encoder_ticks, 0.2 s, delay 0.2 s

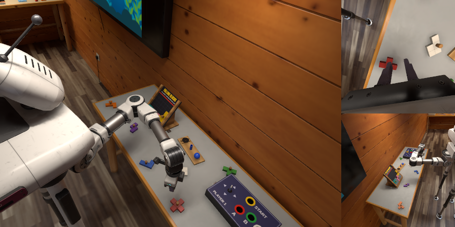R joints -14 93 85 127 90 94 -47, 506 -297 87, 9 -1 -100, 91 40 7, 32. Torso joints 570. Base. Camera 38 -605 1006, 59 46 -66, 66 -74 8
1894,3105,3014,3491,3067,3113,1512,32,570,0,0,2048

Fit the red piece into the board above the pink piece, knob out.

1996,3080,3048,3418,3061,3091,1530,32,570,0,0,2048
